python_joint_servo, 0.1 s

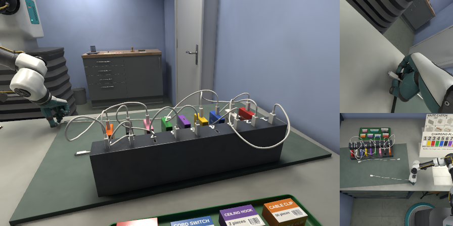R joints -30 73 98 112 -57 -108, 250 -433 7, 14 0 -99, -1 100 0, 8, tips 18 31 106, 18 64 108, 7 43 74, -10 40 66, -22 39 59. Torso joints 438. Base. Camera 603 -1198 347, 11 92 -39, 99 -13 -2
arm.servo_j([-0.531, 1.279, 1.711, 1.962, -0.996, -1.880])
arm.gripper.move(0.008)
arm.move_thumb(0.018, 0.031, 0.106)
arm.move_index(0.018, 0.064, 0.108)
arm.move_middle(0.007, 0.043, 0.074)
arm.move_ring(-0.010, 0.040, 0.066)
arm.move_little(-0.022, 0.039, 0.059)
torso.move(0.438)
base.move(0.000, 0.000, 0.000)

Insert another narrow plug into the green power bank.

arm.servo_j([-0.409, 1.177, 1.681, 1.822, -1.189, -1.728])
arm.move_index(0.017, 0.063, 0.108)
arm.move_middle(0.007, 0.044, 0.074)
arm.move_ring(-0.010, 0.041, 0.065)
arm.move_little(-0.021, 0.039, 0.059)
